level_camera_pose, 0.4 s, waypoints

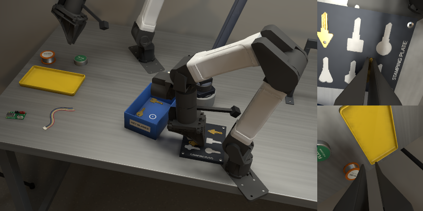R -255 654 1061, -43 88 -21, -35 -37 -86, 16. L 168 771 728, 12 99 -3, -24 0 -97, 6. Camera 796, 3 66 75, 100 -5 0
R436664515457588479465463414016 L542693432512599497476500403006

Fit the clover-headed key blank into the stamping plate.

L542693432512599497476500403000
